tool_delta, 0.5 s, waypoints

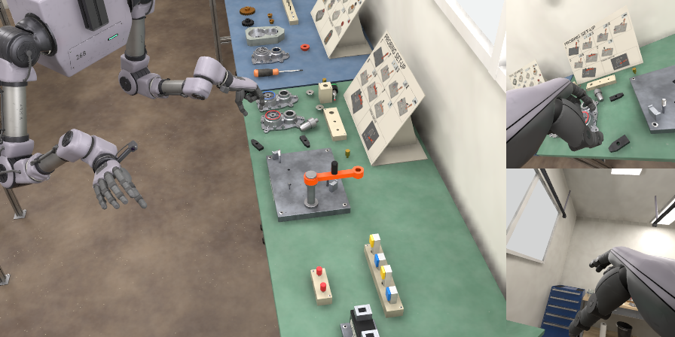R -341 948 985, 60 44 -67, -7 -80 -59, 96, tips 15 -12 123, 26 105 124, 5 106 125, -16 106 122, -40 102 103. L -83 1176 1641, 18 98 -8, -87 12 -48, 26, tips 15 -18 124, 23 -74 126, 5 -44 74, -11 -40 66, -27 -38 60. Base. Camera 1333, -5 66 75, 100 7 0

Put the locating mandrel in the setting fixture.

R500500500500500500500 L508446527514473554501t500500500i500500500m500500500r500500500l500500501
